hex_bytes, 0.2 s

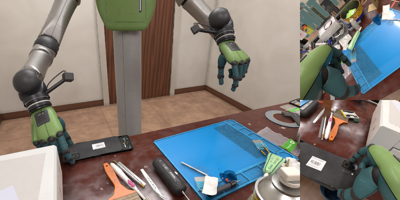R -217 369 469, 32 94 12, 36 0 -93, 46, tips 15 6 125, 15 90 125, 7 44 70, -10 40 62, -21 40 56. L 259 226 642, 3 100 1, -32 0 95, 29, tips 15 -16 124, 15 -77 125, 6 -44 74, -10 -40 66, -22 -39 60. Camera 382, 1 41 91, 100 -2 0

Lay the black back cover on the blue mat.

8078007DD800800800AC68008008008008008008008017EA8018007E07FB7FD7EC800800800800800800B20800800800800800800800800800800800800800800800
